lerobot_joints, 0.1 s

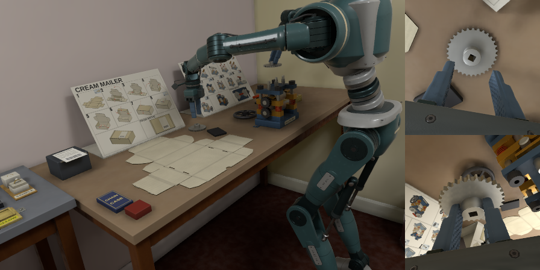R joints 115 54 -110 123 -79 59 4, 417 -133 252, 21 36 -91, -88 48 -1, 28. L joints 87 27 -109 54 -80 72 -133, 598 240 73, -1 0 -100, 35 -94 0, 46. Torso joints 419. Base. Camera -399 1211 471, 67 -66 -34, -73 -68 -10
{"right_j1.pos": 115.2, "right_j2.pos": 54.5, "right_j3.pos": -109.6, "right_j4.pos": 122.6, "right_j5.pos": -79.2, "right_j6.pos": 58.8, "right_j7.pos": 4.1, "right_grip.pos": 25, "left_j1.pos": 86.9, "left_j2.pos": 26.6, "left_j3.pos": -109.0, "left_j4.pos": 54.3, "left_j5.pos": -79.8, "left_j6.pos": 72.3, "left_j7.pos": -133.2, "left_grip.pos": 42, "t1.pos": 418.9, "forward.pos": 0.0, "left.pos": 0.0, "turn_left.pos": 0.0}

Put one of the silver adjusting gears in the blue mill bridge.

{"right_j1.pos": 114.4, "right_j2.pos": 52.1, "right_j3.pos": -107.0, "right_j4.pos": 123.4, "right_j5.pos": -75.4, "right_j6.pos": 59.5, "right_j7.pos": -2.9, "right_grip.pos": 0, "left_j1.pos": 86.9, "left_j2.pos": 26.7, "left_j3.pos": -109.0, "left_j4.pos": 54.6, "left_j5.pos": -79.9, "left_j6.pos": 72.2, "left_j7.pos": -133.1, "left_grip.pos": 42, "t1.pos": 419.0, "forward.pos": -0.1, "left.pos": 0.2, "turn_left.pos": 0.0}
